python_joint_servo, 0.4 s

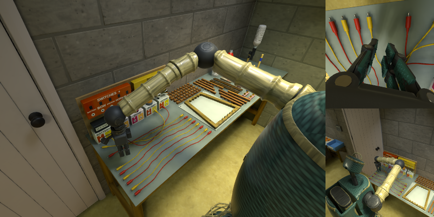R joints 102 -6 69 88 -76 -70 16, 619 310 83, -1 -2 -100, 96 -29 0, 20. Torso joints 621. Camera 99 458 762, 63 -46 -63, -59 -81 1
arm.servo_j([1.779, -0.103, 1.200, 1.532, -1.327, -1.218, 0.275])
arm.gripper.move(0.020)
torso.move(0.621)

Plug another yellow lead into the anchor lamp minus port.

arm.servo_j([1.732, -0.127, 1.193, 1.534, -1.383, -1.200, -0.054])
